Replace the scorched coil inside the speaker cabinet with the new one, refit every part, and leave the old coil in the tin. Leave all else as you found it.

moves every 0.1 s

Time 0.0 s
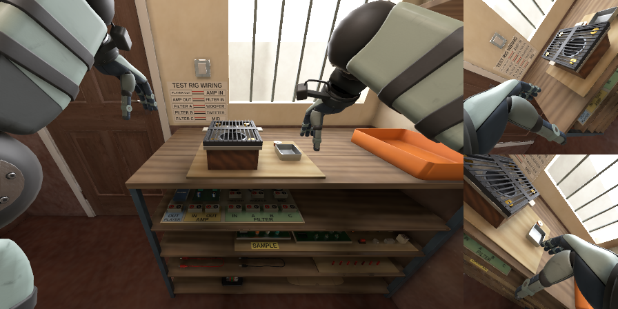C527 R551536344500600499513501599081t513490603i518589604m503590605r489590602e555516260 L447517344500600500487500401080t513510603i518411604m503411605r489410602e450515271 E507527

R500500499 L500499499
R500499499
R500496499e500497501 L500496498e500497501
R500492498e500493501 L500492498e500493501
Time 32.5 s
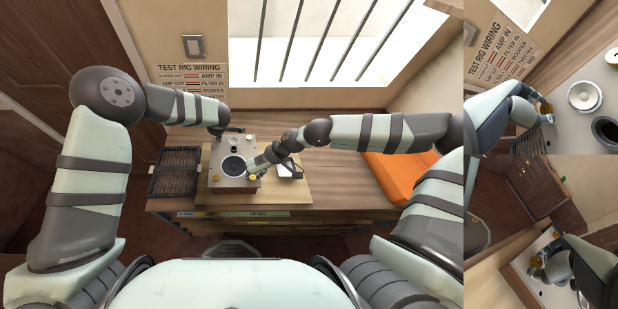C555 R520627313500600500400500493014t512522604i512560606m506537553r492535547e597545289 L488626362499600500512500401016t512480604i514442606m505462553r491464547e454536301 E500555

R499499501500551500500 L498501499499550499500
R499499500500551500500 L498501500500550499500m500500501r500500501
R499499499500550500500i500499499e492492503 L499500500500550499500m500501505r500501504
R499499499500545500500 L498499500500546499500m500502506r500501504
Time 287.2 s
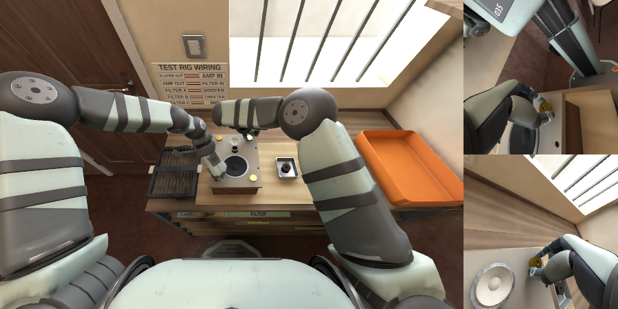C555 R520627362500600500577500564011t511523604i513556605m505537553r491536547e533544301 L487627313500600501432499574010t515476604i513443605m505462553r491464547e428537298 E500555

R501499499500479500500t500499500i500500499 L502499498500478500500t500501500i500499500e477509496
R501499499500462500500t500499500i500500499 L501500498500462500500
R500499498500453500500t500499500i500501500e547480498 L500500498500453500500
R501499498500451500500 L501500498500450501500
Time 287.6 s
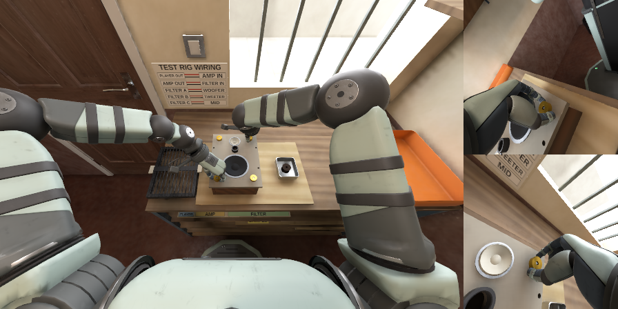C555 R520627362500600500531500595014t511521604i513558605m505537553r491536547e547537301 L488627313500600501403500526012t515477604i513442605m505462553r491464547e414540295 E500555

R502500498500450500500t499498500i500502501 L501499499500450501500
R502499499500449500500i501501500 L501499500500450500500e485502491
R502499499500449500500t500499500 L501500500501449500500
R502499500501453500500m500499503r500499503 L500500500501452500500
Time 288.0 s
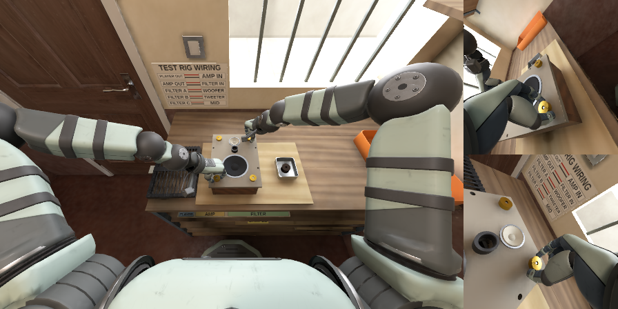C555 R520627362501600500459500591016t511520604i513559605m505537553r491536547e566534299 L487627313500600500411500454012t515477604i513441605m505462553r491464547e408540291 E500555

R502500500501470501500t501500500i499500500m500500505r500498505 L500499500501470500500
Rm500500506r500498506
R499499499500498500500t501500500m500500505 L499499500500498500500
Rm500500504r500500503
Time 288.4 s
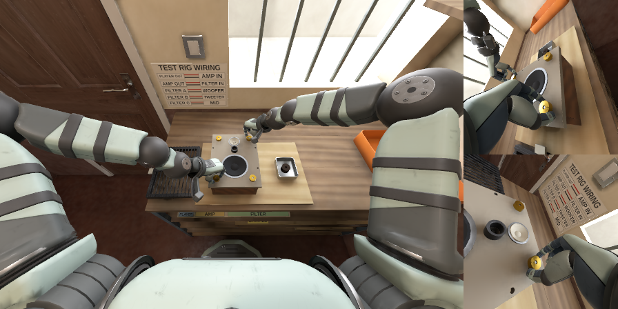C555 R520627362500600501443499582015t512520604i512559606m505537559r492534553e570536298 L487627313500600500421500439012t515477604i513442605m505462553r491464547e411537291 E500555

Rm500499503r500500502
Rt501501500i500497500m500500503 Lt498499500i499498500m500501509r500502508
R500500499500502500500t500505500i500494500 L501500499500502500500t498496500
R499500498500503500500t500505500i500494500 L501499499500503500500i500503500
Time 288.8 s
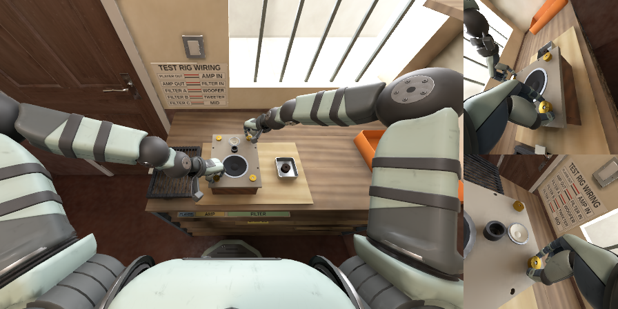C555 R519627362500600501444500583012t512521604i512556606m505536562r492534555e570536299 L487627313500600500420500440012t513476604i513440605m505464561r492466554e411537291 E500555

R499500498500503500500t501500500 L500499499500503500500t500491498i501509499m500499500r500499500
R500499499500504500500t501504499i501493498m500500499 L500499500500504500500t501487496i502514497m500500497r500500498
R500500499500506500500t502510497i502488496m500500497r500500498 L501500500500506500500
R500500499500510500500t502515496i502486495 L501500499500510499500t500486496i501513497m500500497r500500498
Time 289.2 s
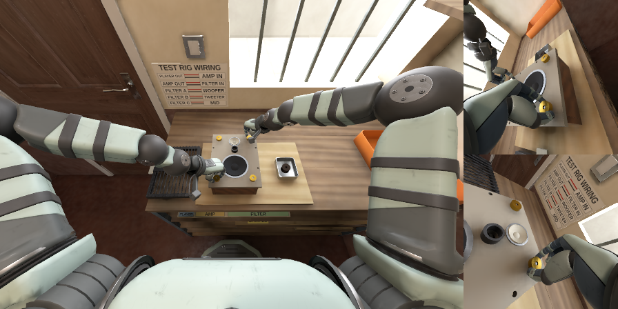C555 R519628362500600500451500587011t512522604i513554605m505537561r492534554e569535299 L487627314500600500415500447009t514475604i513444605m505464559r492466553e410538291 E500555

R500499498500519500500m500500497r500500498 L500499499500519500500r500500498
R500499498500527500500t502513497i502488497m500500497r500500498 L500499499500527500500m500500497r500500498
R500499499500527500500t502508498i501492498r500500498 L500500499500527500500r500500498e495510501
R501499499500521501500t503506499i501494499m500500497r500500498 L501500499500521500500
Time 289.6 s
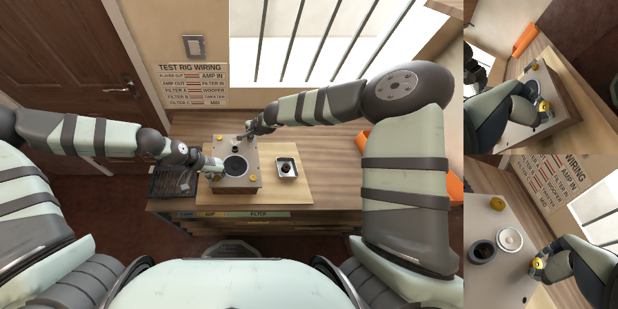C555 R520627362500600500484500599010t511523604i513554605m505537558r492534552e563533299 L488626314500600501402500479008t516474604i512443605m505463555r492466550e407540291 E500555

R501499499500518501500r500500498 L501499498500518500500t497487496m500500498r500499498
R501499499500517500500t503507499i500493498m500500498r500500498 L502499498500517500500
R501500499500517500500t503509498i501491497m500500498r500501498 L501499500500517500500
R502500499500517500500t501506499i501493498m500501498 L501499500500517500500i502512496m500499499r500499498
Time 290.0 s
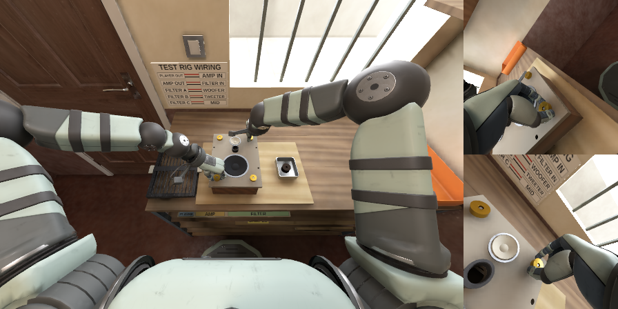C555 R519627362500600501509499600008t513524604i513553605m505537555r492535549e556534300 L488626313500600500400500504007t516474604i512444605m505463554r492465548e409541292 E500555

R502500498500517500500t500507499i501492498r500501499 L501500500500516500500
R502499498500517500500t500508498i501491497r500501498 L502499500500516500500
R502499498499517500500t501509498i501489497m500500499 L502499500500517500500t495488496
R502500498499517500500t500509497i501488496 L502499501501517500500
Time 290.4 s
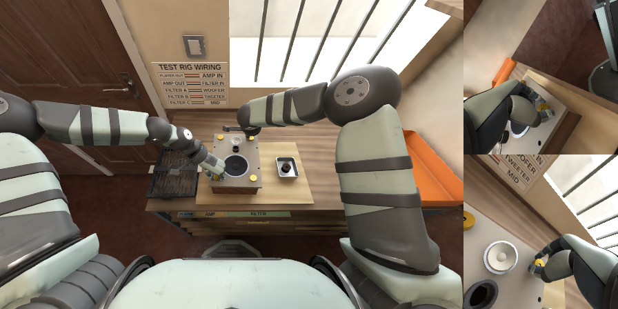C555 R520627362500600500533500594004t514528604i513552605m505538553r492536547e549535300 L488626313500600500404500529006t516473604i513445604m505463553r491464547e412540294 E500555

R502500498500517500500t500508497i501486495 L503499501501517500500
R503500498500519500500 L503498501501519500500
R503500497499530500500t499506498i502487496 L503498501501530500500
R503500497499539500500t500506498 L504498501501539500500t493489496
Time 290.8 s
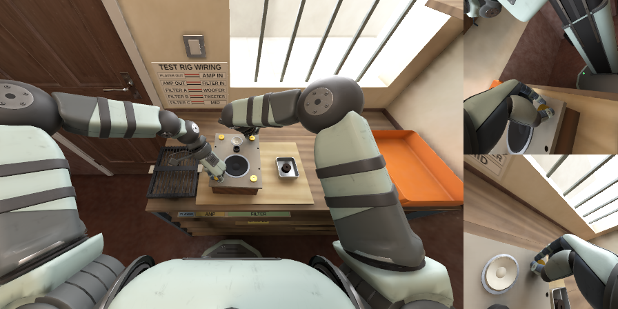C555 R520627362500600501566499575000t514534601i513550605m505537553r492536547e540539301 L487627313500600500421500562003t517471604i513448604m505463553r491464547e420538297 E500555

R502500496499528500500 L505498501500529500500
R501500495499511500500 L505497501t497489497i502508498
Rt499492503i499504501m500499510r500498508 L505497501t496490497
Li501508498
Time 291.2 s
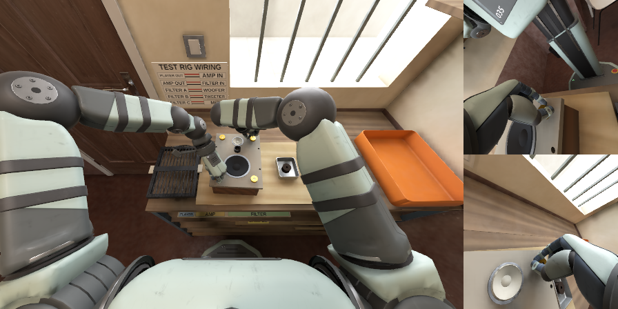C555 R520627362500600501578500563000t514533602i514547604m505536558r492534551e533544301 L487626313500600499434500575000t519468603i515450604m505463553r491464547e428537299 E500555

Rt499493503i499507502m500500507r500499507 Lt495490497i500508498
R504501498t499496502i499506502 Li500508498
Ri498506501 Li501508497
R502500499500500500500i498506501 L502500499500500500500t496490497i501509497
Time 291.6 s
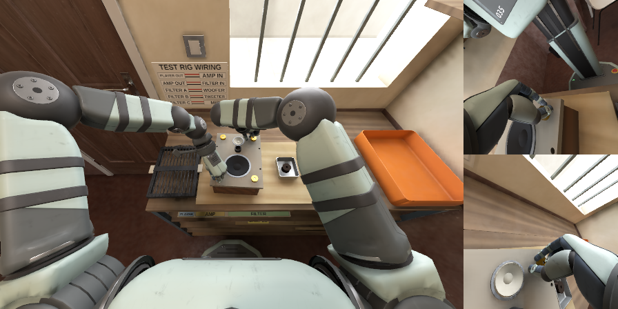C555 R520627362500600501578499563004t513527605i513550605m505537562r492534556e533544301 L488626313500600499434501575000t518466603i514452604m505463553r491464547e429537299 E500555

hold
L502499500
Lt497493497i501507498
hold
Lt497495498i501506498
Lt496498499i500503499
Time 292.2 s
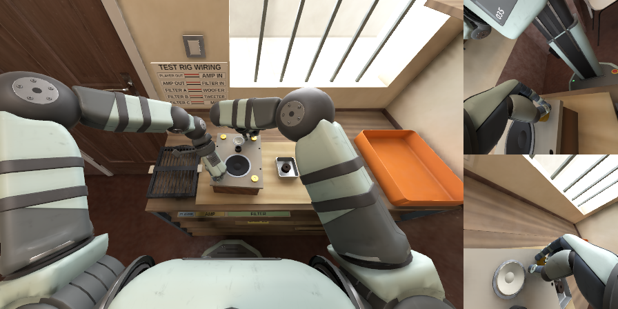C555 R519627362500600501578499562005t513527605i513553606m505537562r492534556e532544301 L487626313500600499434501575000t517462602i514454603m505463553r491464547e428537299 E500555

Lt496499500i500502500
R501499499500499500500t500496500i499505500 L502499501501498501500t496502500i500499500m500500501r500500501
R501499499500497500500t500493500i499509500 L503499503501497501500t496512502i499491501m500500502r500501504
R502499499500496501500t500490500i499513499 L504499504500496500500t496521502i499484501m500501505r500500506
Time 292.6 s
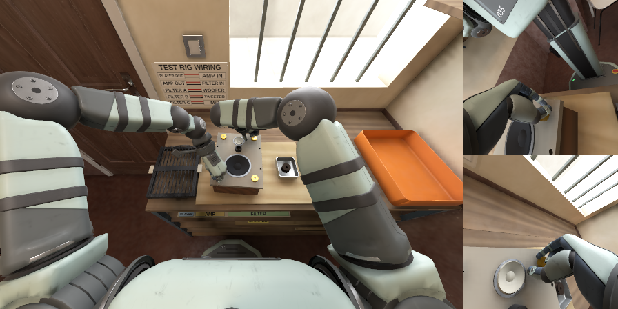C555 R519627362500600500576499565013t512522605i512560606m505537562r492534556e532544301 L487626313500600499433501574000t516468603i513448604m505463555r492465549e428537299 E500555

R502500499500496501500t500490500i500514499 L505499504500495500500t496522502i499484501r500502507
R501500499500497500500i500505500 L504500502501496500500t496518500
R500499499500496500500i501499500 L501500500501496501500t499507500m500500505
R500499498500486500500t500497500i501496500 L500500498500485501500t499501500
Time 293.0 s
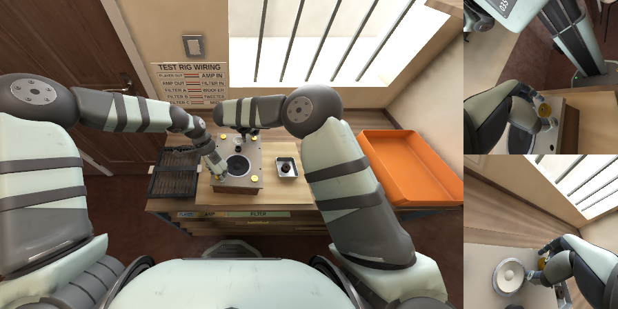C555 R519627362500600500572500570024t512515605i512567605m505537562r492534556e534543301 L488626314499600499427500569025t513488604i513435605m505464560r492466555e426537299 E500555

R501499498501471500500 L500500498500471501500t500499500
R501499498501459500500t500499500 L500500498500459500500t500499500
R501499498500453500500 L500499499501453501500
R501499499500451500500 L501499499501450501500e470506486
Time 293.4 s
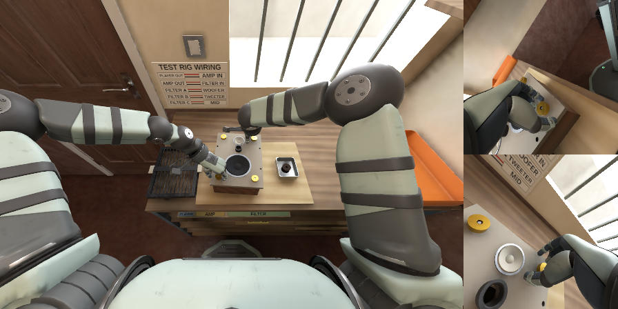C555 R519627362500600500519500598025t513514605i513565605m505537562r492534556e549534300 L488626314499600499401499514024t513486605i513435605m505464562r492466555e413540294 E500555

R501499499500450500500 L501500499501450501500
R502499499501449500500 L500501500500449501500
R502499500501449500500e541510499 L501499500501449501500
R502499500501464500500 L501499500501464500500
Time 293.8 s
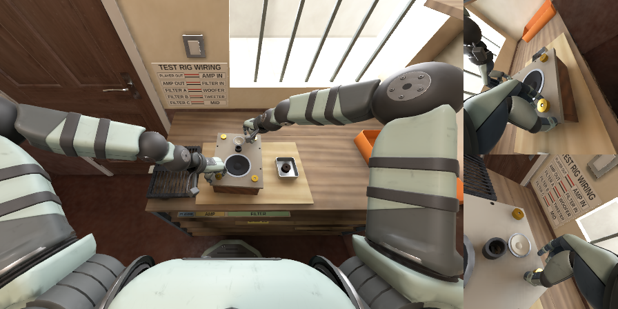C555 R519626362500600501449499586025t513514605i513565605m505537562r492534556e567533298 L488626314499600499416499445024t513486605i513435605m505464562r492466555e410538291 E500555

R502500500500484500500 L501499500501484499500
hold
R498499499
hold
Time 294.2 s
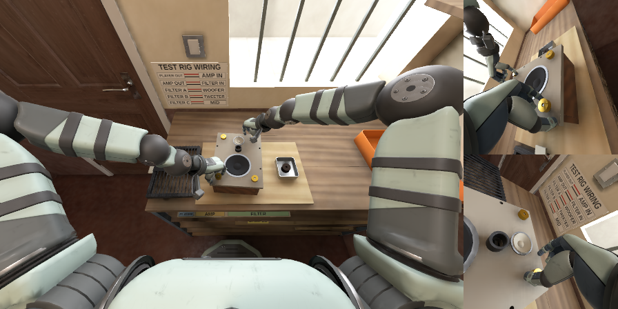C555 R519626362500600500443500582025t513514605i513565605m505537562r492534556e570535298 L488626314500600499421500439024t513486605i513435605m505464562r492466555e412536291 E500555

hold
hold
hold
R501499499
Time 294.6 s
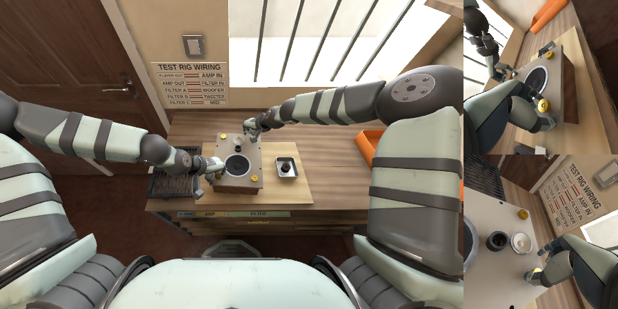C555 R519626362500600500443500582025t513514605i513565605m505537562r492534556e569535298 L488626314500600500421500439024t513486605i513435605m505464562r492466555e411536291 E500555

hold
hold
R500500498500501500500t500501500 L503499501500501501500t500499500
R501500498500502500500t500505500i500496500 L505499503500502501500t500496500i500504500
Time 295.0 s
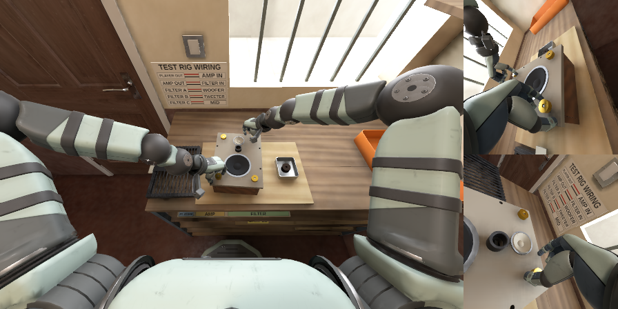C555 R519626362500600500444500583024t513514605i513565605m505537562r492534556e570535298 L488626315499600499420499440024t513486605i513435605m505464562r492466555e412536292 E500555

R501500499500502500500t500508500i500493500 L504499502500502500500t500492500i500507500
Rt500510500i500490500 Lt500490500i500510500
R500499499500502500500t500505500i500492500 L500499499500502500500i500508500
R500499499500503500500t500506498i501496499r500500499 L500500498500504500500t500496499i500504499
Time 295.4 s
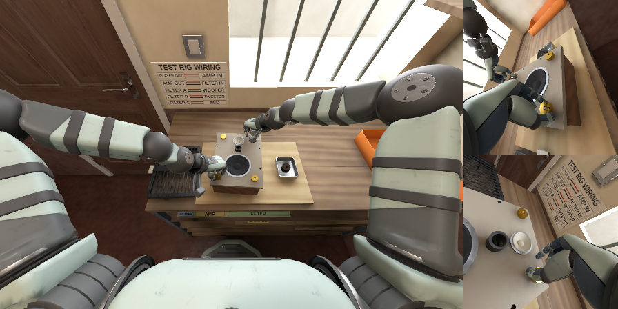C555 R520627362500600500447500585012t514522605i513555605m505537562r492534556e569534298 L489626315499600499418499443012t513478605i512443606m505464562r492466555e413536292 E500555

R500499499501506500500t500511497i501492498m500500498r500500497 L500500499500506500500t501492498i502508498m500500498r500500498
R500500499501510500500t500516495i501488496m500500497 L500500499500509500500t501487496i502513496m500500497
R500500499500519501500t500513497r500500498 L500499499500519500500t501490497i502510497r500500497
R500500499499530501500i501494498m500500497r500500498 L500499499500530499500t500489497i501511497m500500497
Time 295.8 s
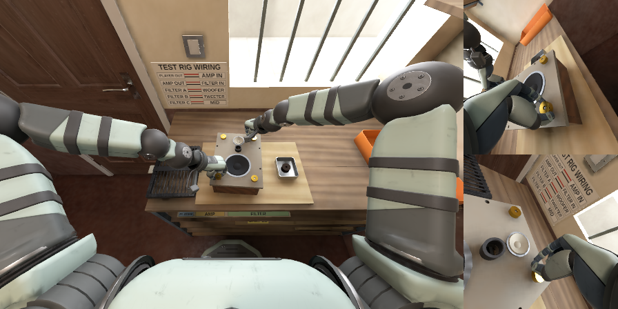C555 R520627362500600500466499594000t514535601i514545602m505537559r492534553e566533298 L489626315499600499408499461010t514477604i513444605m505463559r492466553e410538292 E500555

R499499499499540500500t500504499i501496499r500500498 L500499498499540499500r500500498
R499499498500547500500t499491503i499508503m500500504r500500503 L500499499499547499500m500500497r500500498
R500499499500550500500t499493503m500500504 L500499499500551499500t498489497i502512497r500500498e521504515
R500500499500551500500t499499501i499502501m500500502r500500502 L501499500500551499500t497488496i502513496m500500497r500500498
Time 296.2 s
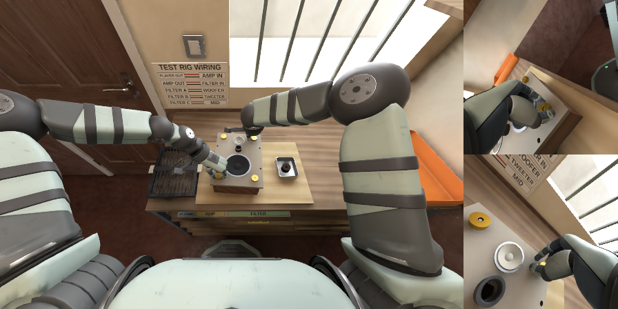C555 R520627362500600500533500594002t513529604i513551605m506537562r492534555e550534300 L489626315500600499404500529007t517474604i513445605m505463556r492466550e414540295 E500555

R500500500500552500500t499497501i499501501m500500501r500500501 L502499501500551499500t495490497r500499498
R501501499500548500500t500497501 L502498502500548499500t494490497m500500498r500499498
R502500499500530500500 L503498503501531500500t492491497m500499498
R502500499500511500500 L504498503501511500500t495490497i502511497r500499499
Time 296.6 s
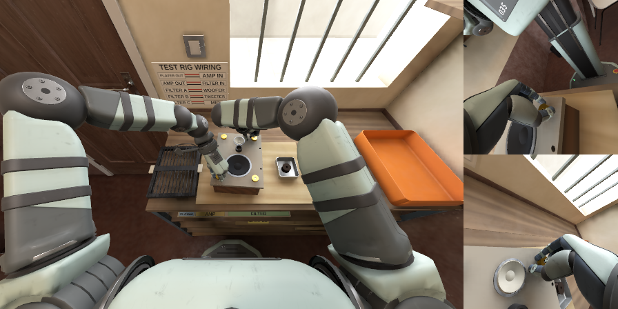C555 R520627362500600501578500563004t513527605i513552605m506536562r492534555e533544301 L489627314500600498434501575003t520471603i513447604m506463553r492465548e430537300 E500555

hold
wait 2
R502500499 Lt493491497i501512496r500499499
L502500499500500500500
Ri500501500
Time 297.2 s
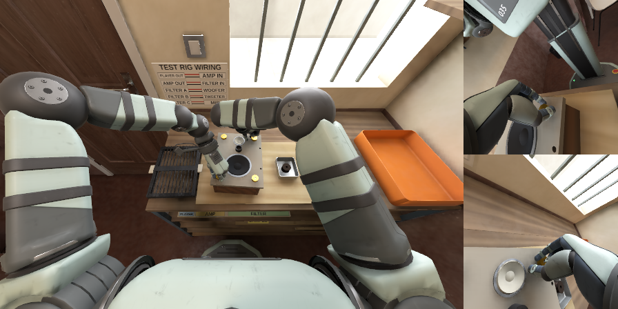C555 R520627362500600500578499563004t513527605i513551605m506536562r492534555e532544302 L489627314500600498434502575002t521471603i513448604m506462553r491464547e430537300 E500555

L502499501
hold
Lt494490497
R502500499500499500500t500497500i499506500 L504499502501498501500t494493498i501508498m500500501r500501501
R503500499500497500500t500493500i499510500 L505498504502496501500t493501500i500501500m500502503r500501504
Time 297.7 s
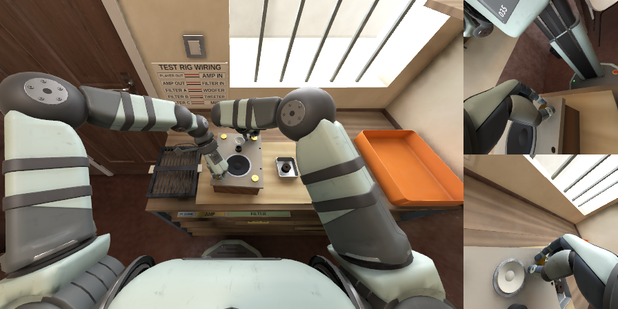C555 R520627362501600500577499564006t513525605i513552605m506536562r492534555e532544301 L489627314500600497433502575003t520471603i513448605m506463553r492464547e430537300 E500555

R503500499500497501500t500490500i499515500 L505498504502496500500t493508501i500494501m500501505r500503506
R504500500500497501500t500490500i499519500 L505498503502496500500t493509501i500493501m500500508r500502506
R504500500500496500500i499516499 L504499502501496501500t493508500i500494500r500500505
R502500499500496500500t501494500i500505500 L502500499500495501500t494505500r500500503
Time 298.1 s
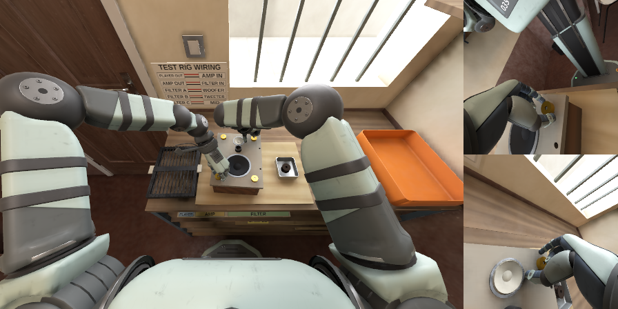C555 R520627362500600500574500568026t512515605i512571604m506536562r492534555e534543301 L489626315500600499430500571016t513481604i513440605m506463561r492466554e428537299 E500555

R500499498501486500500t500497500i500496501 L500500498500485500500t498502500i500499500m500500502
R499498498501471500500t500499500i500494501 L499500498501471500500t500499500i499501500
R500498498500459500500 L499500498501459501500i500501500
R501499498500453500500i500498500 L500500498500452501500t501499500i500501500
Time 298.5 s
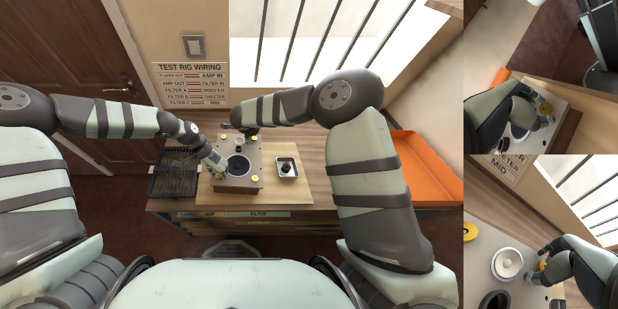C555 R520627362500600500536500593025t513513605i512566605m506536562r492534555e544536300 L489626315500600499405500532016t512481604i513440605m506464562r492466555e419539296 E500555

R501499499500450500500 L501499499500450501500e470506486
R502499499500449500500 L501499499500449501500
R502499499500449500500 L501500500501449501500
R502499500501450500500 L501500500501450501500
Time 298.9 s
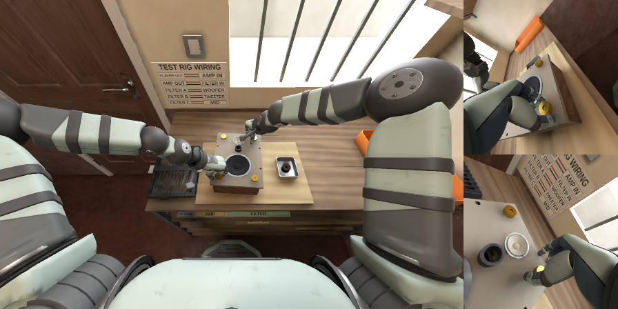C555 R520627362501600500463500593025t513513605i512565605m506536562r492534555e563532298 L489626315499600499409499459016t512481604i513441605m506464562r492466555e410539292 E500555

R502499500501464500500 L501499500501464500500
R502499500501484500500 L501499500501484500500
hold
R498500499
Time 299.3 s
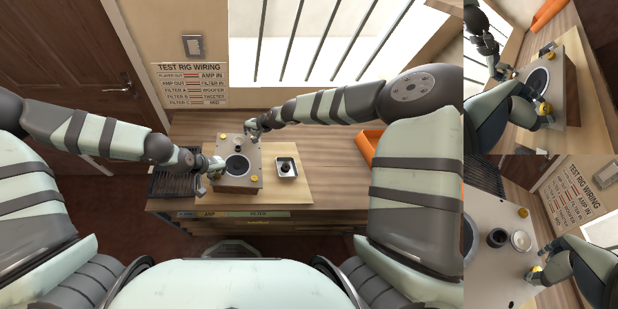C555 R520627362500600501443499582025t513513605i512565605m506536562r492534555e569534298 L489626315500600499421499439016t512481604i513441605m506464562r492466555e414535292 E500555

hold
hold
hold
R500500499
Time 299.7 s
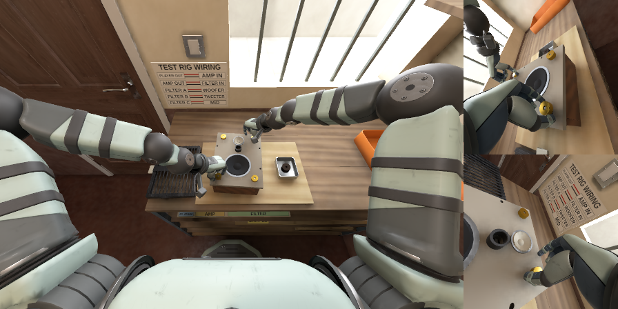C555 R520627362500600501443499582025t513513605i512565605m506536562r492534555e569534298 L489626315500600499421499439016t512481604i513441605m506464562r492466555e414535292 E500555

hold
hold
hold
hold
R500499498500501501500t500503500i500497500 L500499498500501500500t501498500i500503500
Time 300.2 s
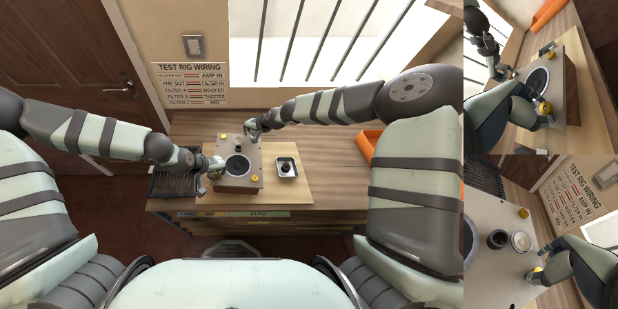C555 R520627362500600501443499582025t513513605i512565605m506536562r492534555e569534298 L489626315500600499421499439016t512481604i513441605m506464562r492466555e414535292 E500555

R500499498499503501500t500506500i500494500 L500499499500503500500t501495500i500505500
Rt500509500i500491500 L500499499i500505500
Rt500511500i501489500 Lt500496500i500501500
R500499499501501500500t500506500i501494500 L500500499500501500500i500505499
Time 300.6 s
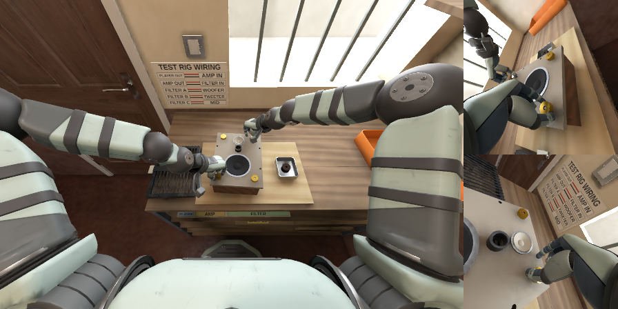C555 R520627361500600500445500584012t513521605i513556606m506536562r492534555e569534298 L489626315500600499419499441012t513478605i513443606m506464562r492466555e413536292 E500555

R500499499501503500500t499506499i500496500 L500500499500503500500t500493498i501511497m500500498r500500498
R500499500500506500500t499505498i500495499 L500499499500506500500t501488496i502516495m500500497
R500499500500510500500t500510497i501490497m500500498r500500498 L500499499500510500500t501487496r500500497
R500499499500519500500t500514495i502486495m500500497e490499502 L500500499500519500500t500488497i502514496m500500497
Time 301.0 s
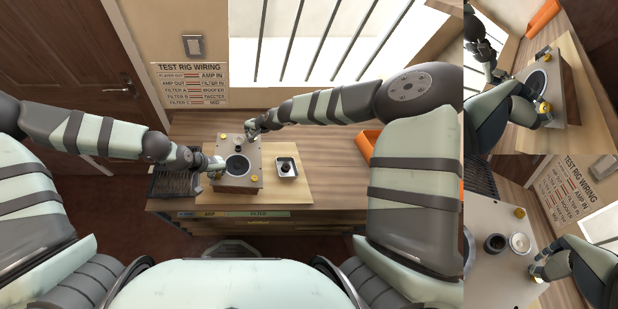C555 R519627362500600500453499588002t514528604i513548604m506536562r492534555e567533298 L489626315499600499414499449010t514477604i512445605m506464560r492466553e411537292 E500555

R500499499500530500500t500512496i502489496r500500497 L500499499500530499500t499493499i501509498r500500498e490512501
R499500499499540500500t499494502i499508502m500500502r500500502 L500499499499540499500t498494499i501507499m500500497r500500498
R499500499499547500500m500500502 L500499499499548499500r500500498
R500499499500550500500 L500499499500550499500m500500497r500499498
